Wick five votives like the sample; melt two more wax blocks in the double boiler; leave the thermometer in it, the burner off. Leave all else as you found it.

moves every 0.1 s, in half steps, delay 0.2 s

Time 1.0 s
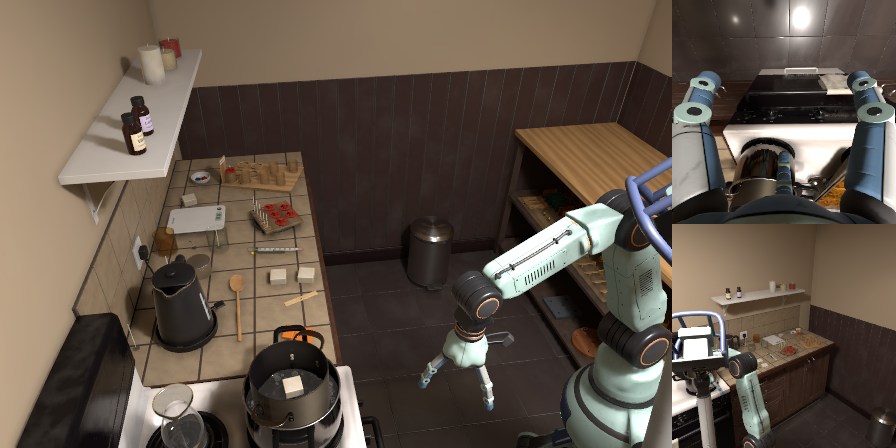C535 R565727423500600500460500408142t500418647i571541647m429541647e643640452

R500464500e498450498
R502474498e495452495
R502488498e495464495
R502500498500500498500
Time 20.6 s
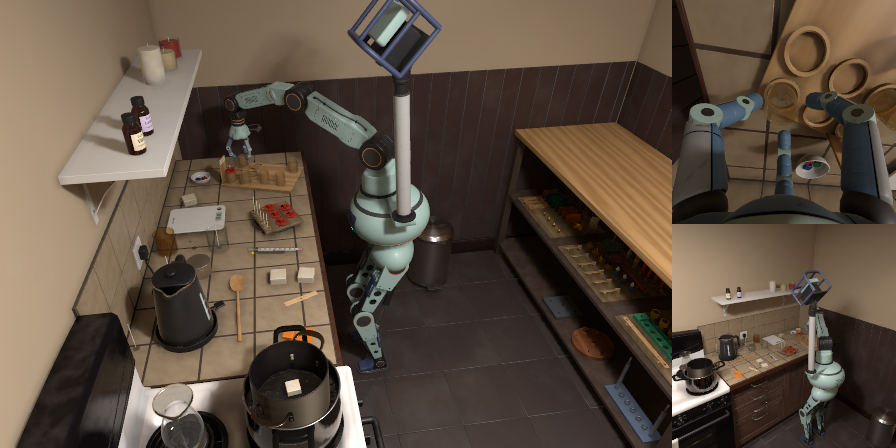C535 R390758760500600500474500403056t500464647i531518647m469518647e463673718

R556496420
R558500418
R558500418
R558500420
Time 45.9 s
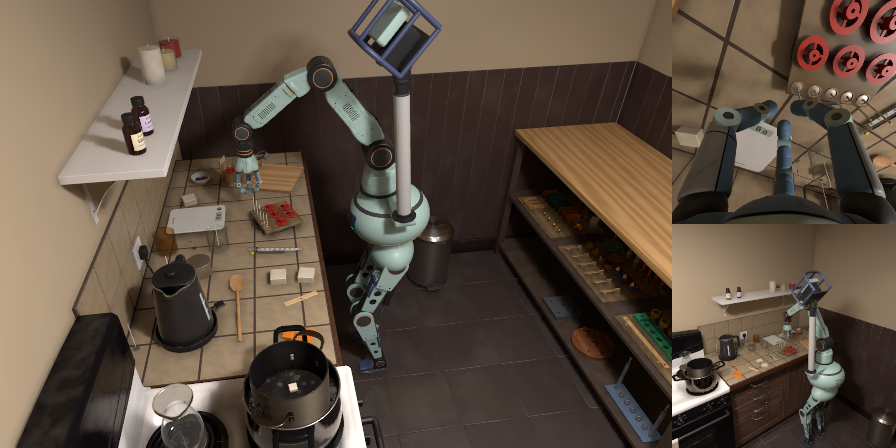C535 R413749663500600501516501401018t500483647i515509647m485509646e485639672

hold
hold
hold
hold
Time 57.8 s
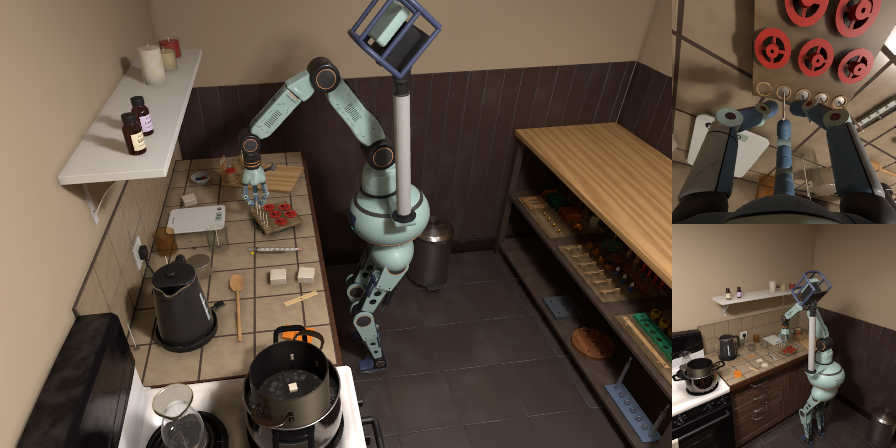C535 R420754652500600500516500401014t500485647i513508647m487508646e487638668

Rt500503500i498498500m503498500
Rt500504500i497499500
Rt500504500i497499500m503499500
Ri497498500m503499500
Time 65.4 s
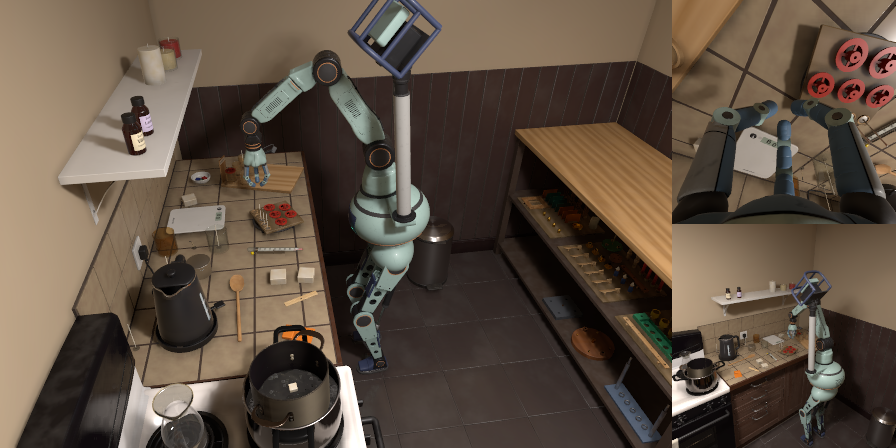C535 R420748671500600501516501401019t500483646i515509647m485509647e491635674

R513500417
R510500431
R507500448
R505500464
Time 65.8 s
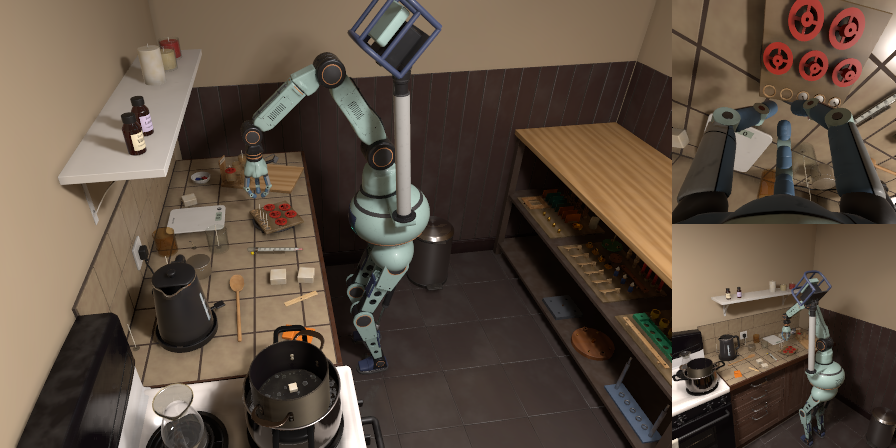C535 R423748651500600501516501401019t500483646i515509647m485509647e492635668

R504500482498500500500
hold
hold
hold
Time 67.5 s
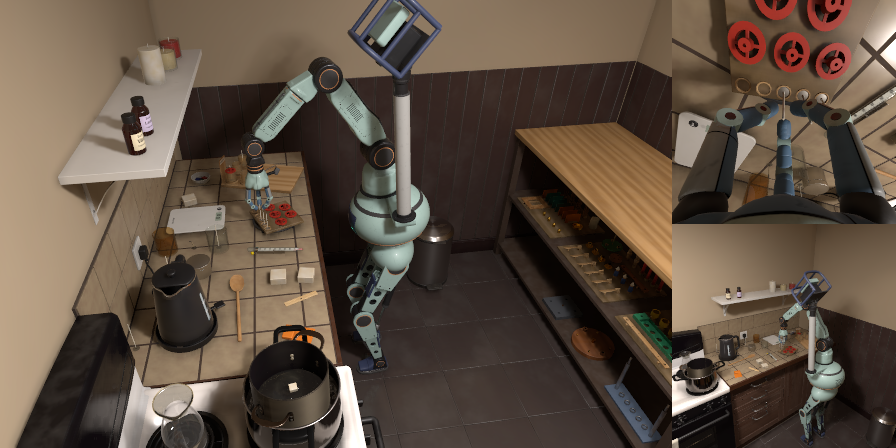C535 R424754645500600500516500401014t500485647i513508647m487507647e489637665

Rt500504500i498498500m503498500
Rt500504499i497499500
Rt500504499i497499500m503498500
Ri497499500
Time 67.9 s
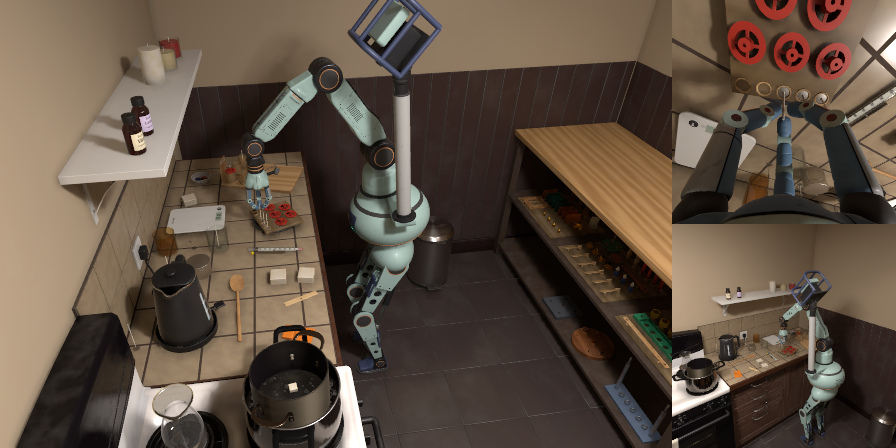C535 R424754645500600500516500401007t500490647i511506647m490506647e489637665

Rt500501500i497498500
hold
Rm501499499
R500498500m502499499
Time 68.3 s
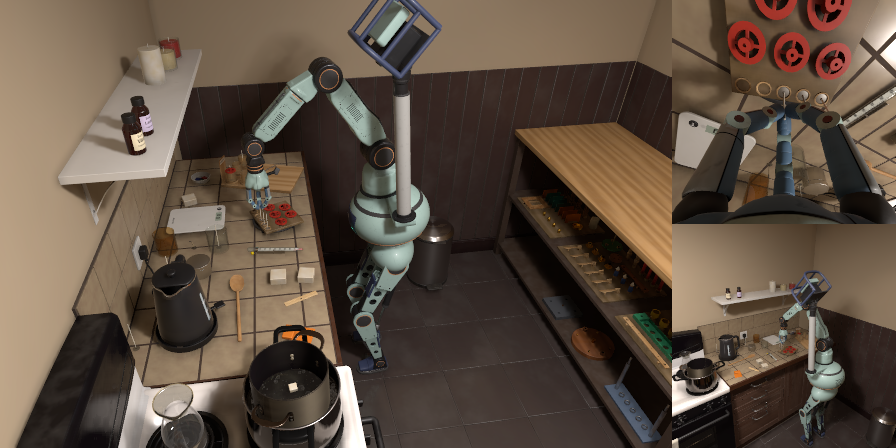C535 R424754645500600500516500401002t500491647i508505647m492505647e489637665

R500486500i499499499m503498498
R500472502t500501500m504498498
R495458513500502500500t500502500
R490450529500504500500
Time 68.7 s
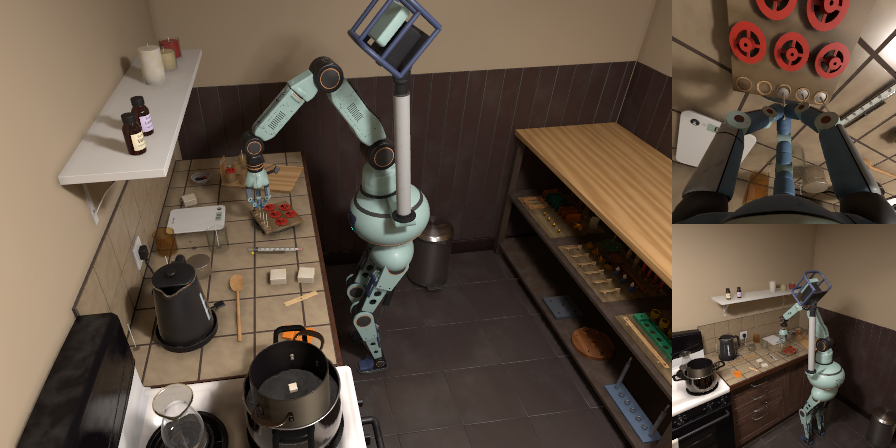C535 R424751645500600500516500401001t500491647i507504647m493504646e490636666

R480456557500506500500t500503499i499500499m503498499
R469468581500506500500t500503498
R462482592500506500500i498500499m502498500
R461490598500506500500t500501498i497499499
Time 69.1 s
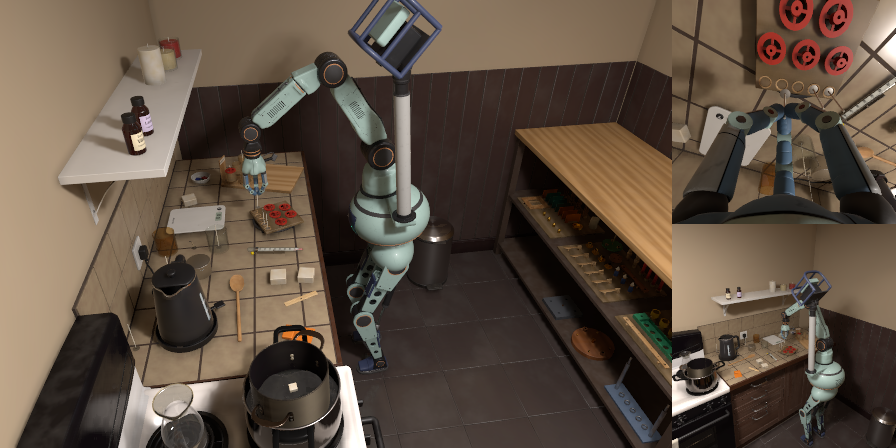C535 R420742657500600500512500401000t500493647i508504647m493504647e493634671

R463496599502508500500
R461500600502508500500
R461500600502508500500
R460500602502508500500
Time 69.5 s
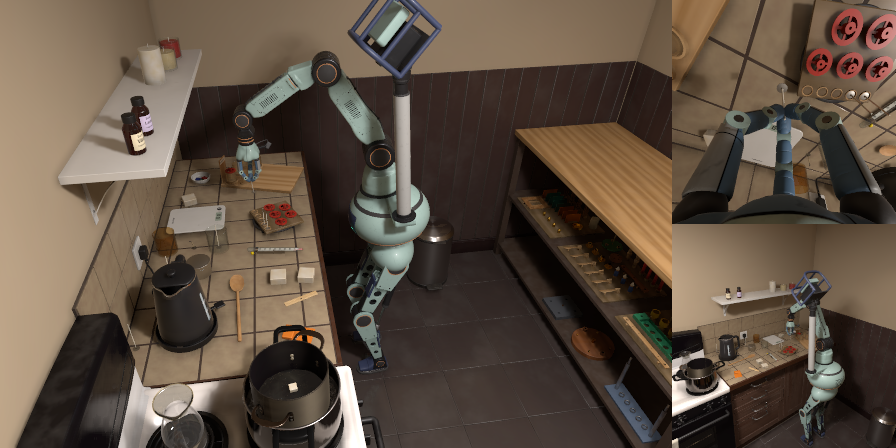C535 R411741678500600499507499400000t500492646i507505647m493504647e487637678

R461500600502506500500
R461502598500506500500
R461500598500508500500
R463500599502508500500
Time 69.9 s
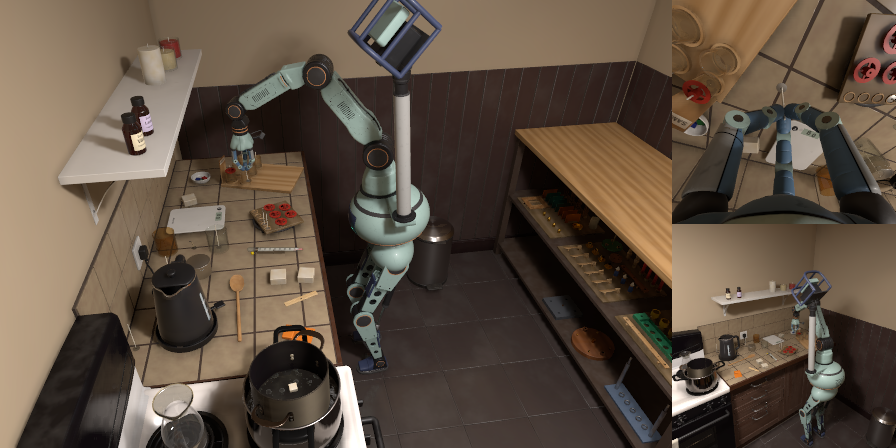C535 R402741701500600499501499400000t500492646i507504647m493504647e480642687

R463500599502506500500
R461500598502506500500
R461500600502508502500
R463502597502508502500
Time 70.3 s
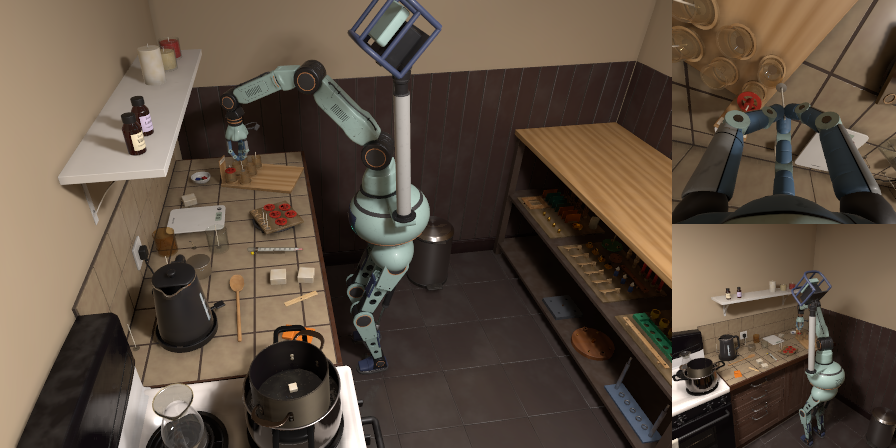C535 R394741722501600500496500400000t500492646i507504647m493503647e472651697

R468502583500508500500
R473502568500508500500
R480508549
R487512532502504500500
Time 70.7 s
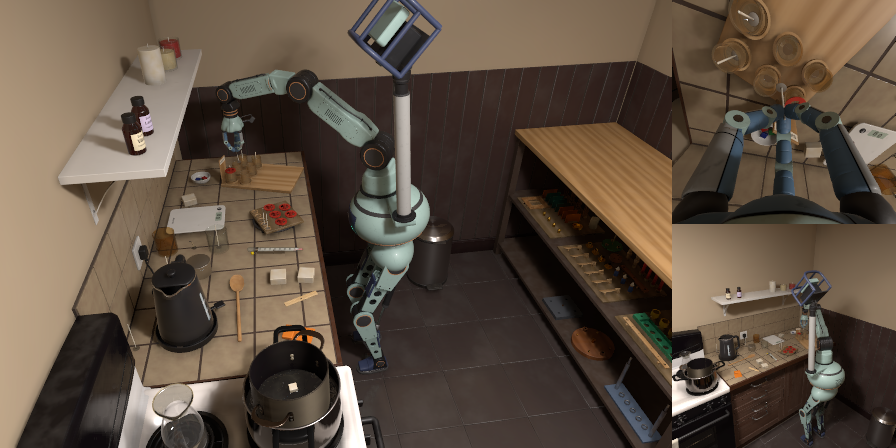C535 R386741741500600499490499401000t500492646i507504647m493503647e465664708

R495510515
hold
R500500500
hold
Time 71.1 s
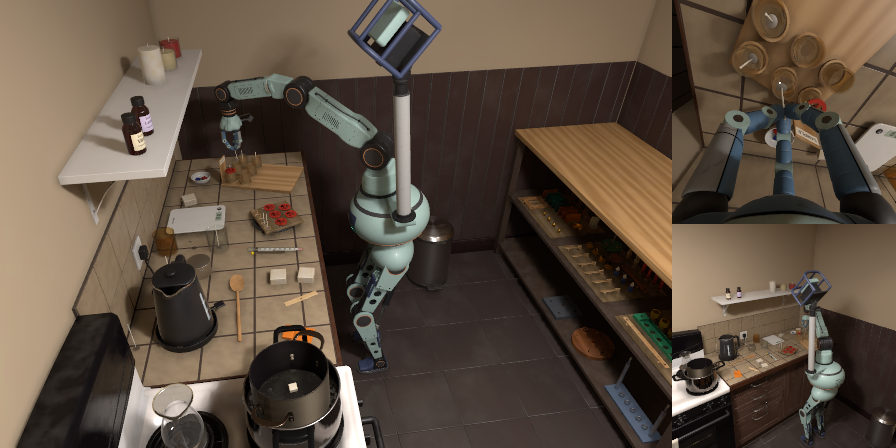C535 R385743746500600500488500401000t500492646i507504647m493503647e463668710

R498500498
R495502493
R492504488
R494516491
R496528497
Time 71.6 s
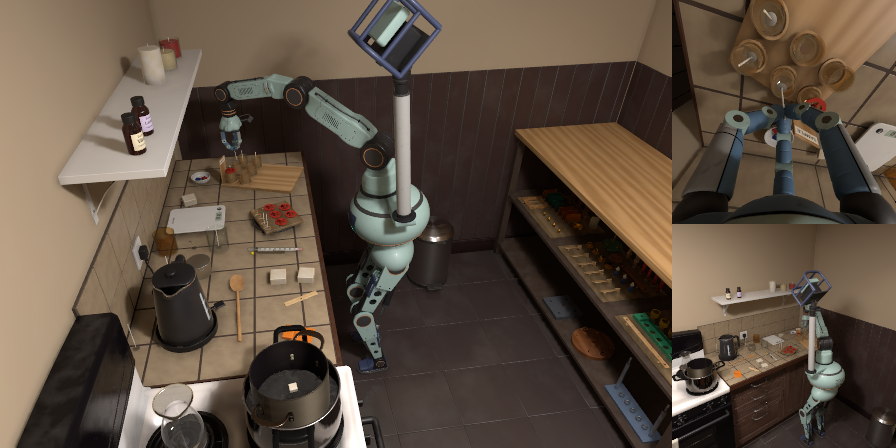C535 R384743744500600500488500401000t500492646i507504647m493503647e462669709

R500540500
R500548500
R500544500
R500536500
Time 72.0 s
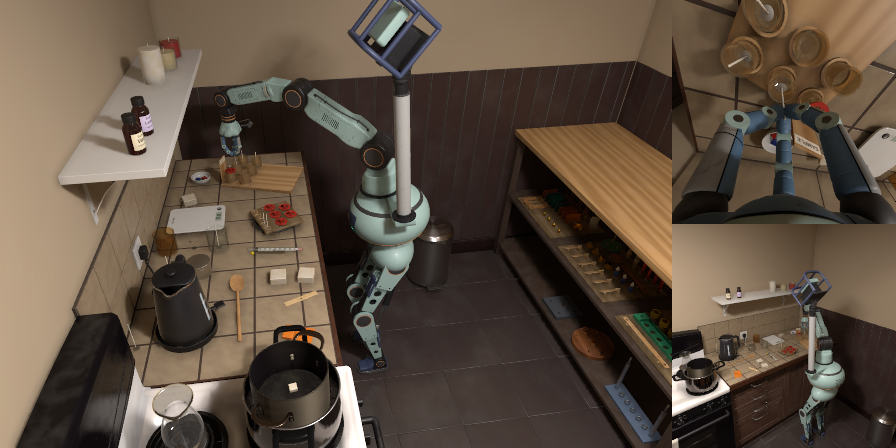C535 R383751744500600500488500401000t500492646i507504647m493503647e461671710

R500526500
R498516500
R500506500
hold
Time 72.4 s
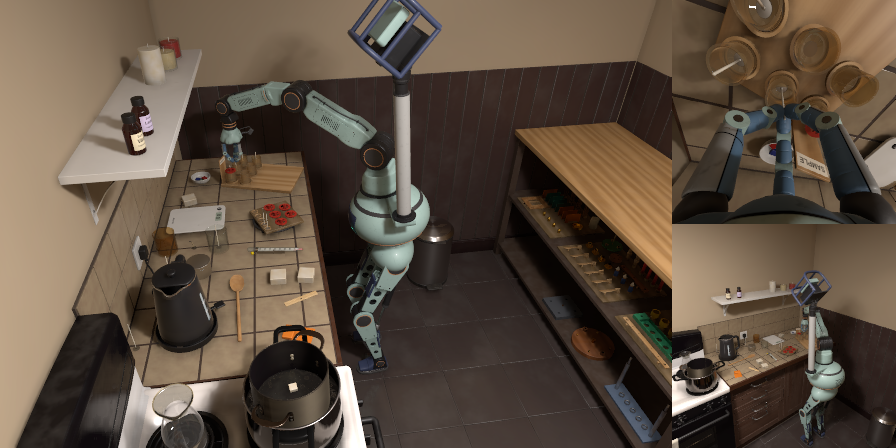C535 R383757744500600500488500401000t500492646i507504647m493503647e460673710

R500502500
hold
Rt500500501i500499500m500501500
Ri500499500m500501500
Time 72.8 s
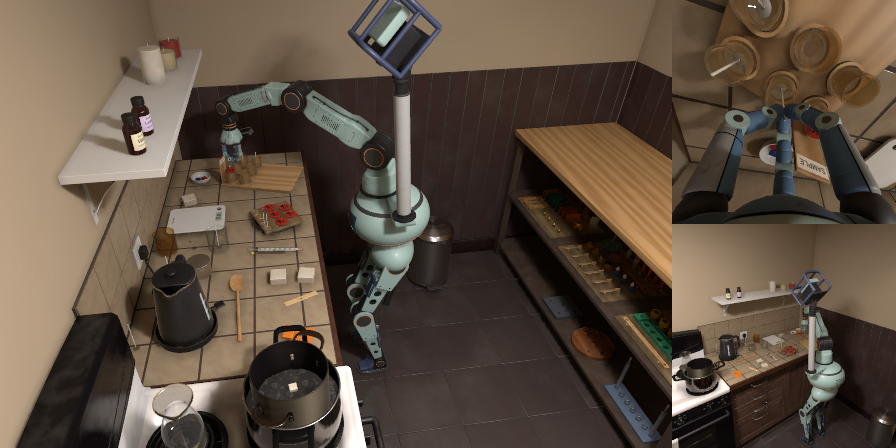C535 R383758744500600500488500401000t500492646i507504647m493503647e460673710

Rt500499500i501501500m499500500
Rt500497499i503502500m497501500
Rt500495499i504503500m496502500
Rt500492500i507504500m492505499
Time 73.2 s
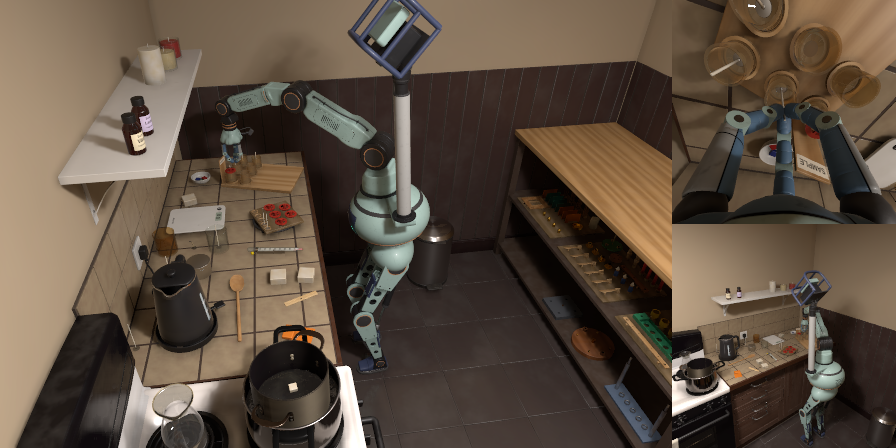C535 R383758744500600500488500401003t500491646i508505647m492504648e460673710

R500496500t500494501
R500480500
R503462496m498501500
R508452479
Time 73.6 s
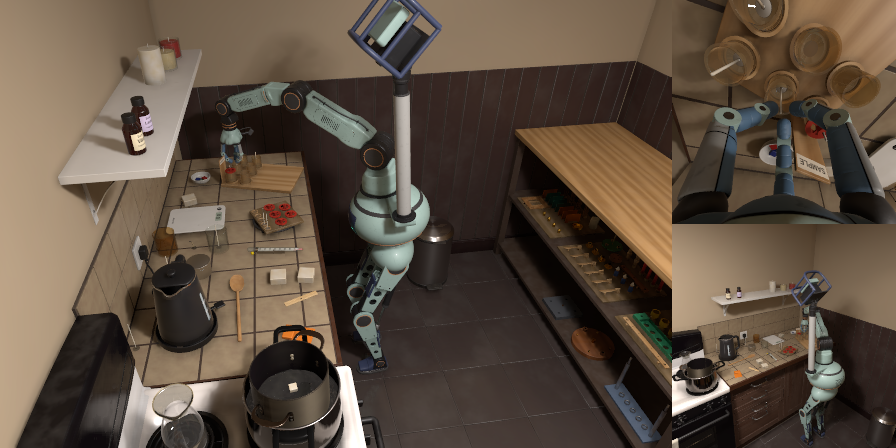C535 R383756744500600500488500401018t500483646i515509647m485508646e460672710

R517452459
R528466434
R534482417
R537494410
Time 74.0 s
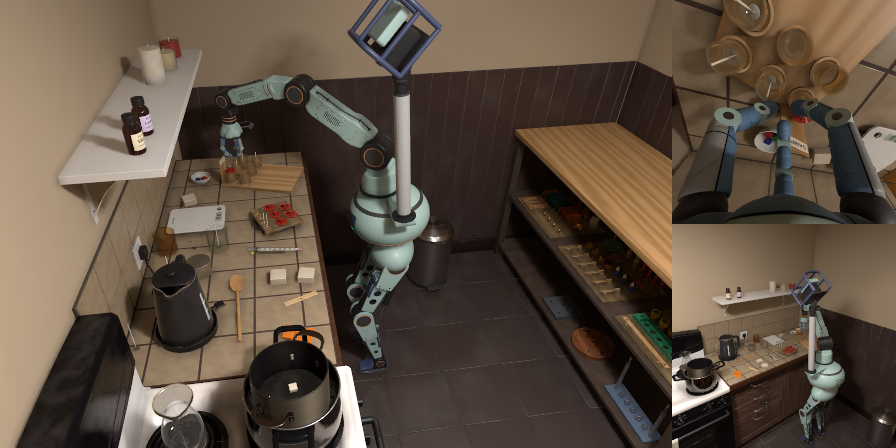C535 R387747735500600500488500401019t500483647i515509647m484509647e465661704

R538498408
R538500408
R537500410
R537500410
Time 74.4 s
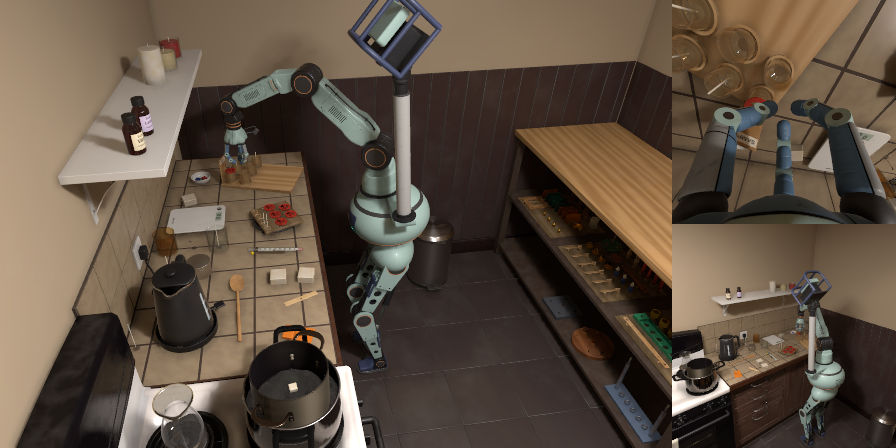C535 R395746715500600501488500401019t500483647i515509647m484509647e473649694

R538500408
R538500408
R538500408
R538500408
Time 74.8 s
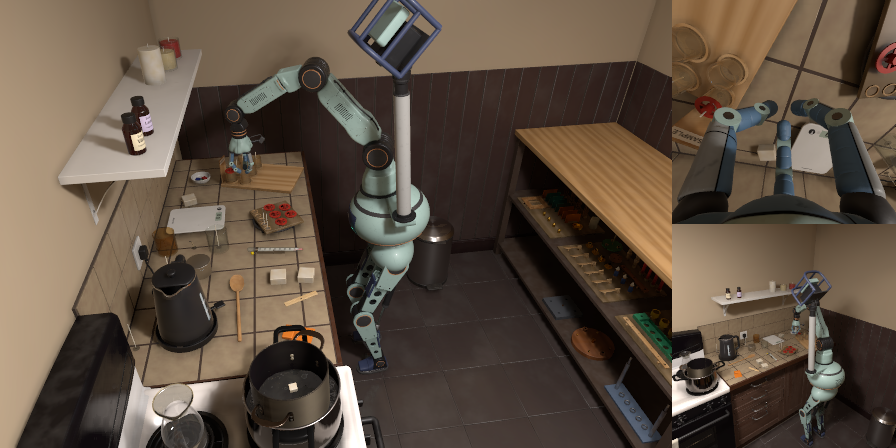C535 R404746695500600501488501401019t500483647i515509647m484509647e480642684

R538500408
R540500408498500500500
R540500408
R538500408
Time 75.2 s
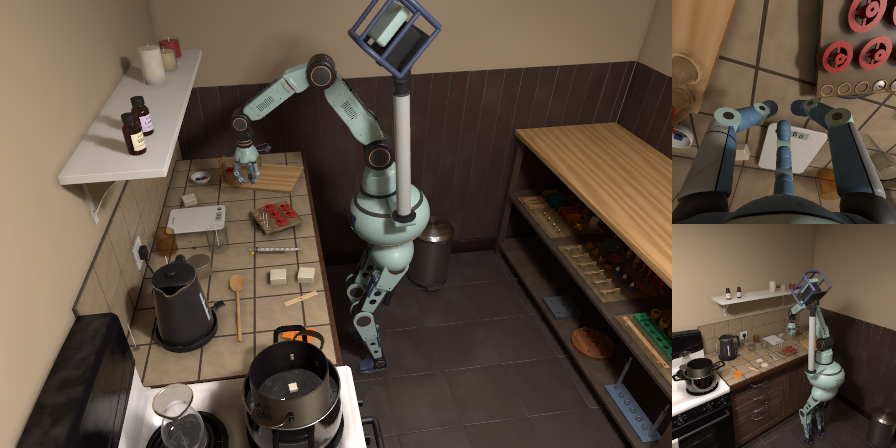C535 R412746674500600501488501401019t500483647i515509647m484509647e487637677

R538500408
R537500410
R537500410
R533500421
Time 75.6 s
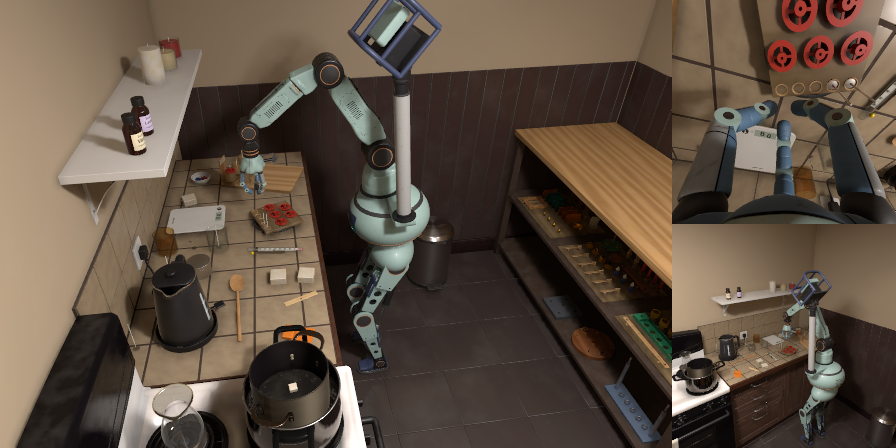C535 R421746654500600501488501401019t500483647i515509647m484509647e492635670

R526502434
R517508457
R512514472
hold
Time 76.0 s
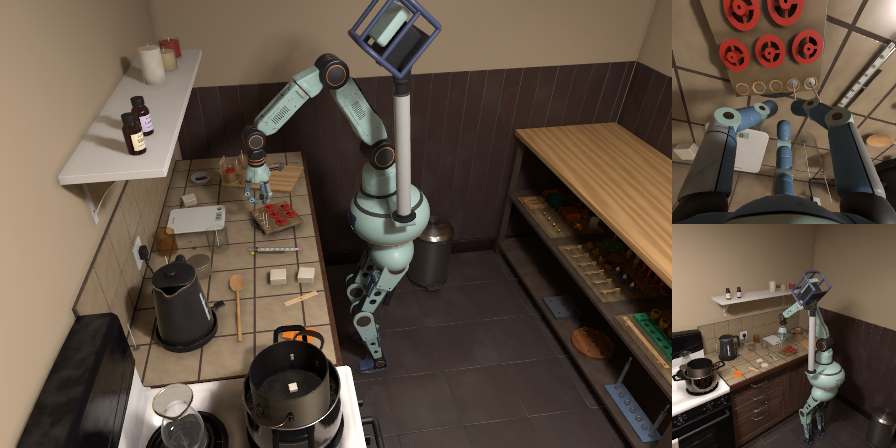C535 R427747639500600501488501401019t500483647i515509647m484509647e494634665

R501502496
R500500500
hold
R500502500
R502516500
R502530500
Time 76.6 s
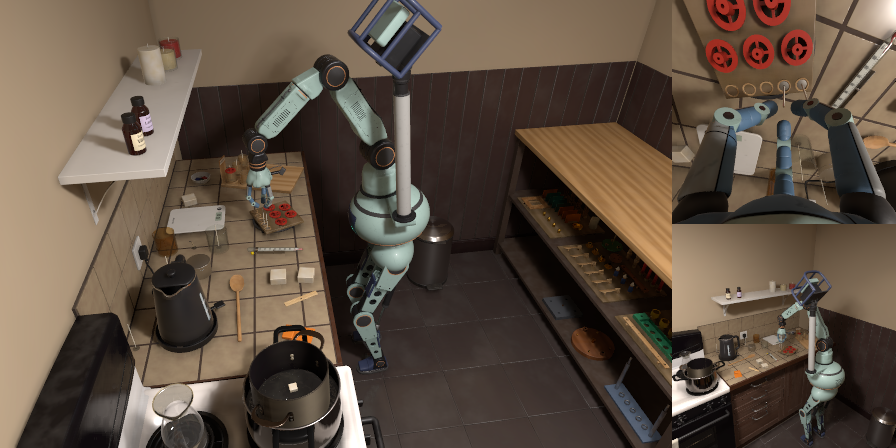C535 R428748638500600500488500401019t500483647i515509647m484509647e493635664

R500530500
R500524500
R502514500
hold
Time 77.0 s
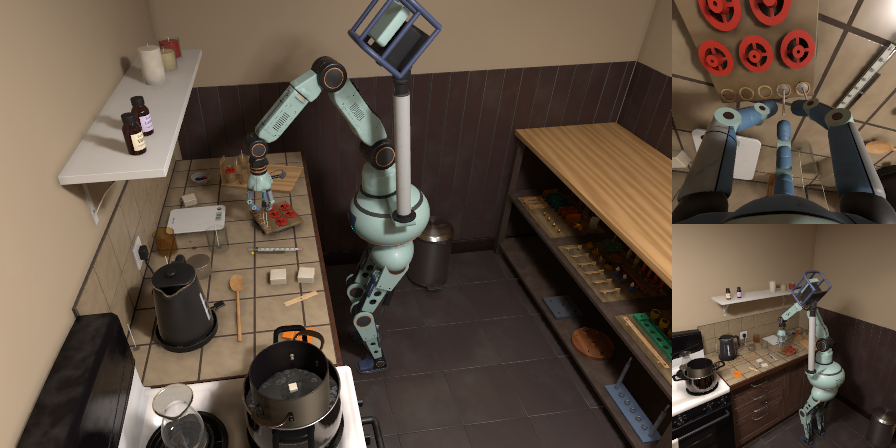C535 R428754638500600500488500401019t500483647i515509647m484509647e491637663

hold
hold
Rt500503500i497498500m503499500
hold
